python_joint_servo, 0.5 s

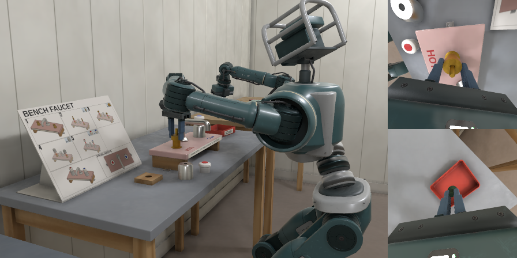R joints 108 64 -96 69 -96 91 -140, 534 -524 146, 22 -15 -97, -59 -81 -1, 9. L joints 104 21 -93 85 -77 93 -44, 486 61 116, 0 0 -100, 95 -32 0, 40. Torso joints 255. Base. Camera -166 1305 434, 41 -89 -20, -91 -42 0
right.servo_j([1.894, 1.117, -1.669, 1.205, -1.673, 1.593, -2.444])
right.gripper.move(0.009)
left.servo_j([1.821, 0.370, -1.624, 1.490, -1.342, 1.625, -0.773])
left.gripper.move(0.040)
torso.move(0.255)
base.move(0.000, 0.000, 0.000)

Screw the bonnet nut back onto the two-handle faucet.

right.servo_j([1.893, 1.118, -1.669, 1.207, -1.674, 1.592, -2.443])
right.gripper.move(0.000)
left.servo_j([1.767, 0.371, -1.555, 1.493, -1.392, 1.669, -1.874])
left.gripper.move(0.001)
torso.move(0.256)
